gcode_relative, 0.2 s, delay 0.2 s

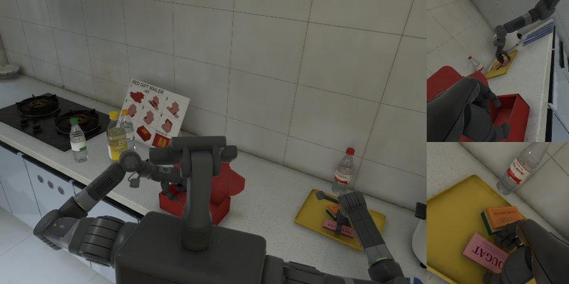R 576 -394 823, 0 0 -100, 97 -25 0, 55, tips 15 11 124, 21 82 125, 4 82 125, -13 83 121, -27 85 109. L 413 171 944, 11 -35 -93, -32 88 -36, 19, tips 15 -23 124, 16 -71 125, 6 -43 75, -10 -40 66, -21 -39 59. Base. Camera -428 -145 1702, 84 21 -51, 27 -96 4

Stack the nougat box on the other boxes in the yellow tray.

T1 G91 G1 X0.0 Y0.0 Z0.0 A0.0 B0.0 C0.0 S49.3
T1 M100 (thumb) -0.1 4.8 0.0
T1 M100 (index) 0.0 -4.5 0.1
T1 M100 (middle) 0.0 -3.7 -0.1
T1 M100 (ring) 0.0 -3.8 0.0
T1 M100 (little) 0.3 -5.2 -0.1
T2 G91 G1 X0.0 Y0.0 Z0.0 A0.0 B0.0 C0.0 S19.0
